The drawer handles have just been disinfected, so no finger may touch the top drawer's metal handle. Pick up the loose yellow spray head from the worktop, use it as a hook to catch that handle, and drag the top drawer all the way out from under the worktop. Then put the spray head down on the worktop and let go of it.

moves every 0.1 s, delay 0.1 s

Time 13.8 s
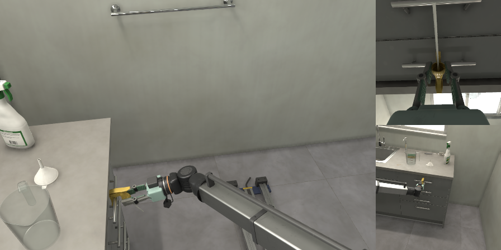C539 R443727436404525486515500401029e512705425

R562501509
R565501509
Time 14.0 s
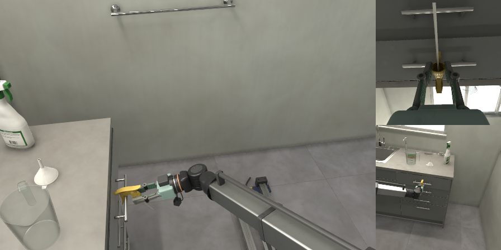C539 R455727438404525486515500401029e520705427

R569501509
R573501510
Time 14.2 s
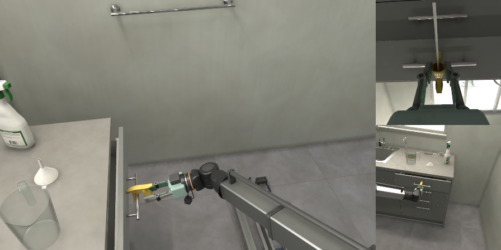C539 R465727440404525486515500401029e529704428

R574501510
R574501510
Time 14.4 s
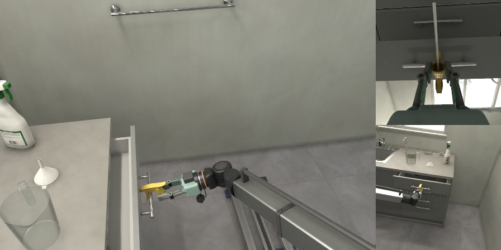C539 R476727441404525486515500401029e539704429

R574501510
R574501510
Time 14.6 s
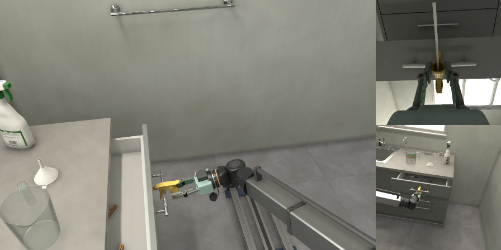C539 R488727443404525486515500401029e550704430

R574501510
R574501510
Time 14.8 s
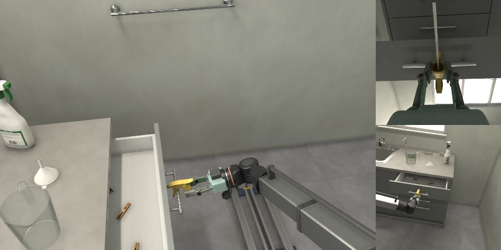C539 R500727445404525486515500401029e561704432

R574501510
R574501510
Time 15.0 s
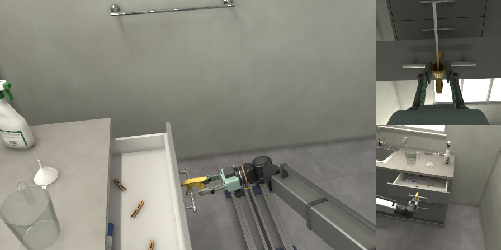C539 R509727446404525486515500401029e571704433

R574501510
R573501510
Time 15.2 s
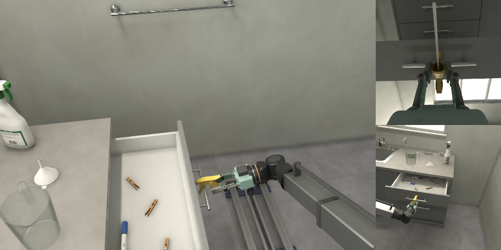C539 R523727449404525486515500401029e581704434

R571501510
R567501509
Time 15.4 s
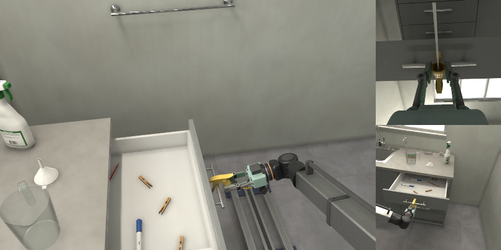C539 R535727451404525486515500401029e592704436

R559501508
R549501507
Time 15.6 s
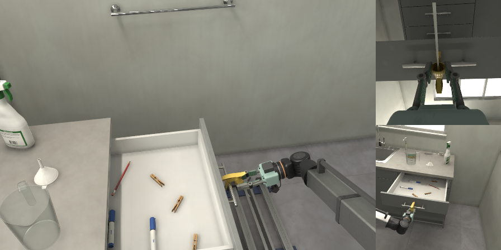C539 R546727452404525486515500401029e601704437

R538501505
R529501504
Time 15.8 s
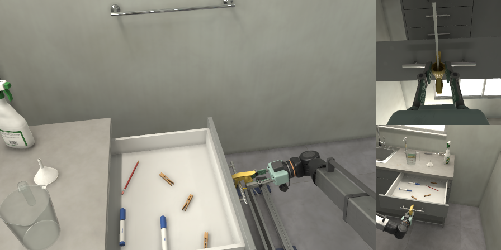C539 R553727453404526486515500401029e609704438

R520501503
R513501502
